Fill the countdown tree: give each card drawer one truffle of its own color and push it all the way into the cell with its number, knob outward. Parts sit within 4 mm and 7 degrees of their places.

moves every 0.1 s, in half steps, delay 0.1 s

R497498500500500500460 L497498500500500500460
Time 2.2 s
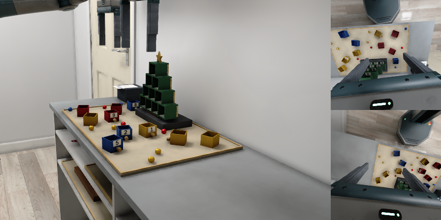C515 R483512469500600500443500582128e446428393 L446517568500600500442500582128e385468625

R499500502500504500460 L494500501500494500460e497490500
R500502503499510502460 L493504502499484502460e493480502
R504508505498522503460 L486510505496464505460e486478509
R510514507496538505460 L480520510492442507463e484492515
R516524512497556508481 L472528514490418507500e474510528
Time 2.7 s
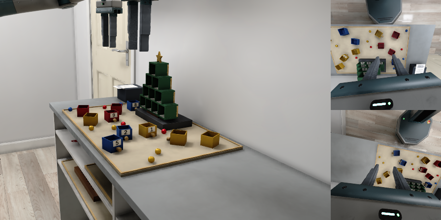C515 R483512469499600499448500585044e446427394 L445518569499600499435500576035e384466626

R522532517497574510500 L470534517487400508500e463520540
R527538520496588512500 L465538516484390508500e455526546
R530542520498596513500 L465538516481386506500e446528552
R532544521499598514500 L464538515480384503500e440542557
R532544521502600514500 L465540516480382500500e433548560
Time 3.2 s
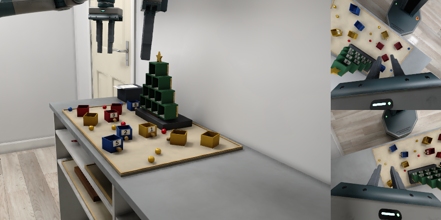C515 R488519472491600499496500600034e450424403 L440525572498599488402501520035e377468633

R532544521505600514500 L465540516480382497500
R532544521506600512500 L465540516481382496500
R532544521507600510500 L465538516480382493500
R533542522509600512500 L465538516483382490500
R533542522510600510500 L465538516485382486500
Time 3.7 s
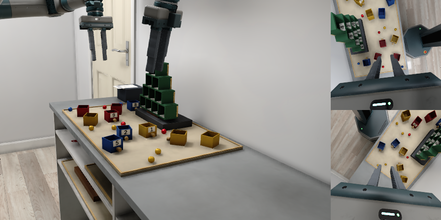C515 R495528476485598511558500582034e455425409 L434533575514597480416501446035e363475644

R533542522513602510500e510508510 L464540518486384485500
R533544522514602508500 L464540518488384483500
R533544522514602505500 L464540518490384480500
R533544522515600504500 L466538519493382480500e500526500
R533542520514598501500e502480531 L466538519497382480500e527526488
